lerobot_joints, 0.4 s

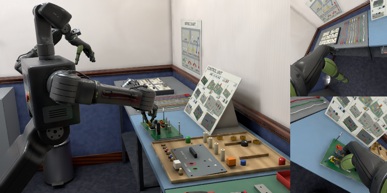R joints 73 -4 -89 78 37 -86 97, 508 127 37, 0 11 -99, 98 -19 -2, 0, tips 16 35 124, 16 56 125, 7 45 63, -10 43 56, -22 41 51. L joints 109 104 -65 117 86 -99 30, 300 501 321, -1 0 -100, -94 -35 1, 96, tips 15 12 123, 21 -106 124, 4 -106 125, -13 -107 122, -28 -104 102. Torso joints 358. Base. Camera -176 -1339 579, 40 88 -25, 90 -42 -5
{"right_j1.pos": 73.0, "right_j2.pos": -3.7, "right_j3.pos": -88.7, "right_j4.pos": 78.2, "right_j5.pos": 36.7, "right_j6.pos": -85.8, "right_j7.pos": 96.7, "right_grip.pos": 0, "right_thumb_x.pos": 15.5, "right_thumb_y.pos": 35.3, "right_thumb_z.pos": 123.7, "right_index_x.pos": 16.1, "right_index_y.pos": 56.5, "right_index_z.pos": 124.7, "right_middle_x.pos": 6.8, "right_middle_y.pos": 44.8, "right_middle_z.pos": 63.0, "right_ring_x.pos": -10.0, "right_ring_y.pos": 43.3, "right_ring_z.pos": 55.7, "right_little_x.pos": -22.0, "right_little_y.pos": 41.4, "right_little_z.pos": 50.6, "left_j1.pos": 108.6, "left_j2.pos": 103.8, "left_j3.pos": -64.9, "left_j4.pos": 117.4, "left_j5.pos": 85.9, "left_j6.pos": -99.2, "left_j7.pos": 29.7, "left_grip.pos": 100, "left_thumb_x.pos": 15.1, "left_thumb_y.pos": 12.0, "left_thumb_z.pos": 123.1, "left_index_x.pos": 21.1, "left_index_y.pos": -105.7, "left_index_z.pos": 124.2, "left_middle_x.pos": 4.0, "left_middle_y.pos": -106.2, "left_middle_z.pos": 125.3, "left_ring_x.pos": -12.5, "left_ring_y.pos": -106.9, "left_ring_z.pos": 121.5, "left_little_x.pos": -28.1, "left_little_y.pos": -104.4, "left_little_z.pos": 102.2, "t1.pos": 358.3, "forward.pos": 0.0, "left.pos": 0.0, "turn_left.pos": 0.0}

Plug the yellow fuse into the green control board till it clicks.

{"right_j1.pos": 72.9, "right_j2.pos": -3.7, "right_j3.pos": -88.7, "right_j4.pos": 78.2, "right_j5.pos": 36.7, "right_j6.pos": -85.8, "right_j7.pos": 96.7, "right_grip.pos": 5, "right_thumb_x.pos": 15.5, "right_thumb_y.pos": 32.3, "right_thumb_z.pos": 123.7, "right_index_x.pos": 16.1, "right_index_y.pos": 59.5, "right_index_z.pos": 124.7, "right_middle_x.pos": 6.7, "right_middle_y.pos": 45.2, "right_middle_z.pos": 63.6, "right_ring_x.pos": -10.2, "right_ring_y.pos": 42.8, "right_ring_z.pos": 56.2, "right_little_x.pos": -21.7, "right_little_y.pos": 41.4, "right_little_z.pos": 50.6, "left_j1.pos": 108.6, "left_j2.pos": 103.8, "left_j3.pos": -64.9, "left_j4.pos": 117.4, "left_j5.pos": 85.9, "left_j6.pos": -99.2, "left_j7.pos": 29.7, "left_grip.pos": 100, "left_thumb_x.pos": 15.1, "left_thumb_y.pos": 12.0, "left_thumb_z.pos": 123.1, "left_index_x.pos": 21.1, "left_index_y.pos": -105.6, "left_index_z.pos": 124.2, "left_middle_x.pos": 4.0, "left_middle_y.pos": -106.2, "left_middle_z.pos": 125.3, "left_ring_x.pos": -12.5, "left_ring_y.pos": -106.9, "left_ring_z.pos": 121.5, "left_little_x.pos": -28.1, "left_little_y.pos": -104.4, "left_little_z.pos": 102.2, "t1.pos": 358.4, "forward.pos": 0.2, "left.pos": 0.1, "turn_left.pos": 0.0}
